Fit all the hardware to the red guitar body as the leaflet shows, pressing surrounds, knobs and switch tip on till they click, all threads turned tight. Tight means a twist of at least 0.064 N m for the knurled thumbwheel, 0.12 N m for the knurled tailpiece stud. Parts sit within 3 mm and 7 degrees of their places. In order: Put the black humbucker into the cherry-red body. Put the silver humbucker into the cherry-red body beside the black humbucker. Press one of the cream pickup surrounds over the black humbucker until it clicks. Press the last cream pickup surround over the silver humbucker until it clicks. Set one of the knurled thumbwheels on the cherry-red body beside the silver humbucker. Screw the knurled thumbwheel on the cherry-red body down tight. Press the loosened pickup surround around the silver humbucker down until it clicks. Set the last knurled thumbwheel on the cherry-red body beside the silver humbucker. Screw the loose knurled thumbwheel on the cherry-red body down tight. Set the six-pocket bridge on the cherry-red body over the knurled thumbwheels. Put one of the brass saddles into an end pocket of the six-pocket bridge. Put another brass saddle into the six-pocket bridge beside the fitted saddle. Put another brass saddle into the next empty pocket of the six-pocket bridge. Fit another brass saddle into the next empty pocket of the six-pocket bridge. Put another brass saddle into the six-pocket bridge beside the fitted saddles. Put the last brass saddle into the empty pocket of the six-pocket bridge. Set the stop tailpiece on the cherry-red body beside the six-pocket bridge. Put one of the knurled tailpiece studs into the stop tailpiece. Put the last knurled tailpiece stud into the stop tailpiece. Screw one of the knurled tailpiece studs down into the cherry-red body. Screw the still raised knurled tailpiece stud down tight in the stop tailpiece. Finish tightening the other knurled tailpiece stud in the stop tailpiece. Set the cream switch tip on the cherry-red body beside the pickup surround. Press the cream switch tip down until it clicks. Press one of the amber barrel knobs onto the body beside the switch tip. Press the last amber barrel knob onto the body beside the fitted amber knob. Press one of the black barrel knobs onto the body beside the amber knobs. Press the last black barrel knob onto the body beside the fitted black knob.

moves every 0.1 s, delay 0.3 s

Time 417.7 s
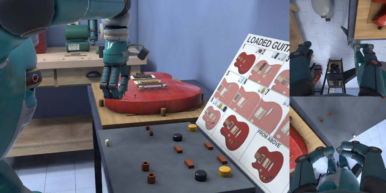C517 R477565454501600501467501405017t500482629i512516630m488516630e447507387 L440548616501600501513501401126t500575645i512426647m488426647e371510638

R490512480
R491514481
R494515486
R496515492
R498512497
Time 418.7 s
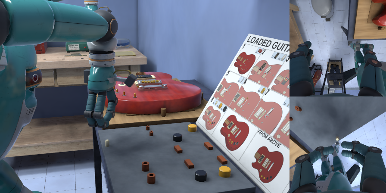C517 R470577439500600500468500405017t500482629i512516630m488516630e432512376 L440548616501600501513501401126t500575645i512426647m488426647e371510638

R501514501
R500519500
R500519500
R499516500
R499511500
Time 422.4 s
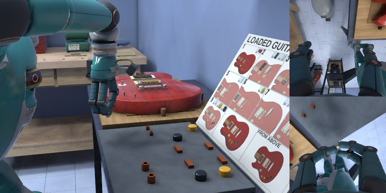C517 R470571449500600500468500405001t500490630i512510632m488506630e441509382 L440548616501600501513501401126t500575645i512426647m488426647e371510638

R502488551e529486544
R502489551501500499500
R503491552
R503494553
R502497553e516493551
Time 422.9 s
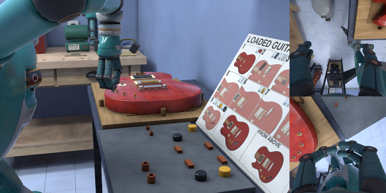C517 R471563476499600499468499405001t500490630i512510632m488506630e459501404 L440548616501600501513501401126t500575645i512426647m488426647e371510638

R502499552
R502501552
R502503552
R502504552500500499500
R502505551
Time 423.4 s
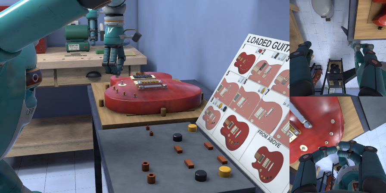C517 R472560505500600500468500405001t500490630i512510632m488506630e469498431 L440548616501600501513501401126t500575645i512426647m488426647e371510638

R502508545e497504544
R502511537
R501513526
R500515513
R500513505
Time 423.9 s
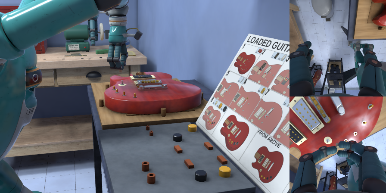C517 R473563532500600499468499405001t500490630i512510632m488506630e471500459 L440549616501600501513501401126t500575645i512426647m488426647e371510638

R500508501
R500504500
hold
hold
hold
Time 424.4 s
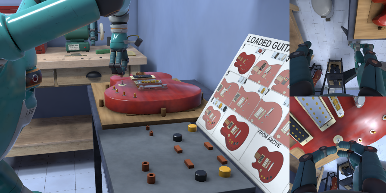C517 R473569540500600500468500405001t500490630i512510632m488506630e470504467 L440548616501600501513501401126t500575645i512426647m488426647e371510638

R500503499
R500506498
R501505498
R501503499
R500502500
hold
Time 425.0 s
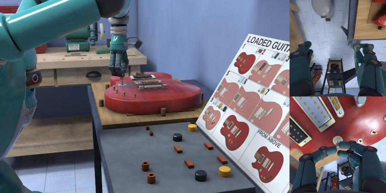C517 R473571540500600500468500405001t500490630i512510632m488506630e471505466 L440548616501600501513501401126t500575645i512426647m488426647e371510638

R500501501
hold
hold
hold
hold
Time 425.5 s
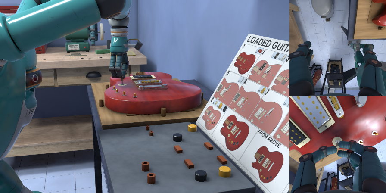C517 R473572539500600500468500405001t500490630i512510632m488506630e471505466 L440548616501600501513501401126t500575645i512426647m488426647e371510638

R499501500
hold
hold
hold
R499501501
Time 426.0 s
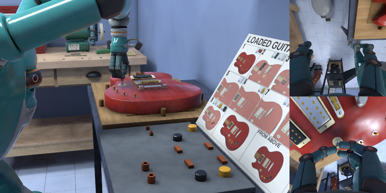C517 R473572539500600500468500405001t500489630i512510631m488506630e471505466 L440548616501600501513501401126t500575645i512426647m488426647e371510638

hold
R499501500
hold
hold
R501500500500500511500
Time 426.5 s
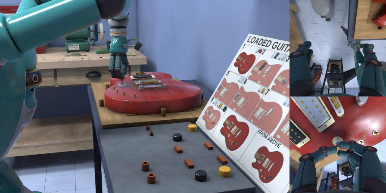C517 R473572540500600500468500405001t500490630i512509631m488506630e471505466 L440548616501600501513501401126t500575645i512426647m488426647e371510638

R501501501501500521500
R501501501501500516500
R500500500500499506500t500501500i500499500
hold
hold
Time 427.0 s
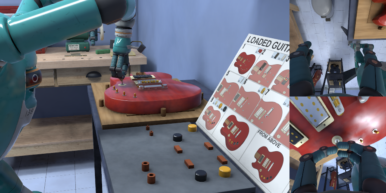C517 R473572540485599500469496405000t500491629i512507630m488506630e473510466 L440548616501600501513501401126t500575645i512426647m488426647e371510638

Rm500499500
hold
R500500500501500498500t500501500
R501501500504501486500
R501501500506501477500i500499500
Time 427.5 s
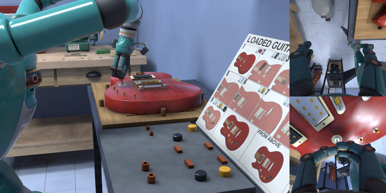C517 R473572540480598500470494405000t500492629i512506630m488506630e473511467 L440548616501600501513501401126t500575645i512426647m488426647e371510638

R500499500505500483500
R500500500
Rm500499500
R500501500500500500500t500501500
hold
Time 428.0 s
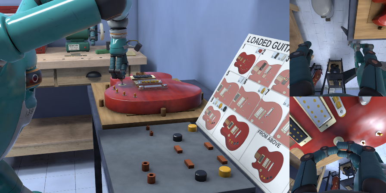C517 R473572540503600507469507405000t500492629i512505630m488505630e472505463 L440548616501600501513501401126t500575645i512426647m488426647e371510638

hold
Ri500499500
hold
hold
R501501500
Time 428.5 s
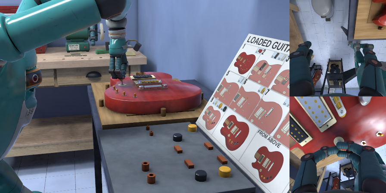C517 R473572540503600507469508405000t500493629i512505630m488504630e472505462 L440548616501600501513501401126t500575645i512426647m488426647e371510638

hold
hold
R500501501
R500501502
hold
hold
